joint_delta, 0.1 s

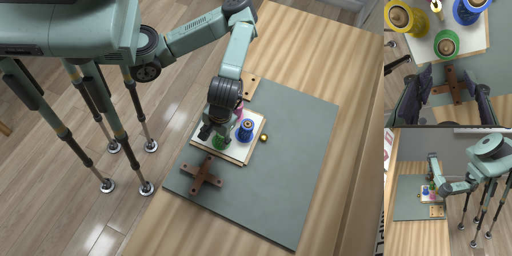R joints -19 113 69 118 60 97 23, 481 -274 1000, 0 0 -100, 79 -61 0, 56. Torso joints 618. Base. Camera 419 -686 1819, -2 48 -88, 100 3 0

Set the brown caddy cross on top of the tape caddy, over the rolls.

R546477550518544465370500 T499 B500500500
